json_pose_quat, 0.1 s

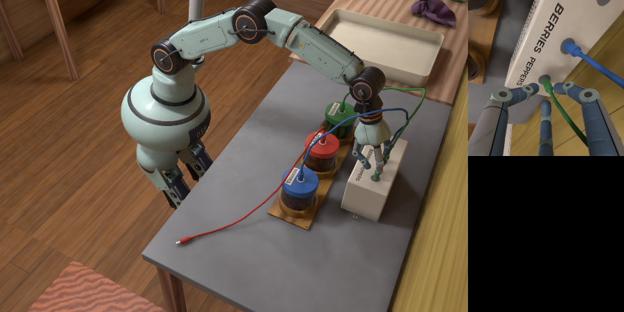R 704 -84 176, 33 -9 -94, 95 3 33, 28, tips 0 -22 147, 19 12 146, -19 11 146. Base. Camera 775 -1044 1106, -34 61 -71, 88 48 0
{"arm": {"position": [0.704, -0.084, 0.176], "rotation": [0.151, 0.690, 0.703, 0.083], "gripper": 0.028, "thumb": [0.000, -0.022, 0.147], "index": [0.019, 0.012, 0.146], "middle": [-0.019, 0.011, 0.146]}, "base": [0.000, 0.000, 0.000]}

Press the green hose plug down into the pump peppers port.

{"arm": {"position": [0.713, -0.084, 0.175], "rotation": [0.152, 0.690, 0.703, 0.084], "index": [0.019, 0.011, 0.146]}}
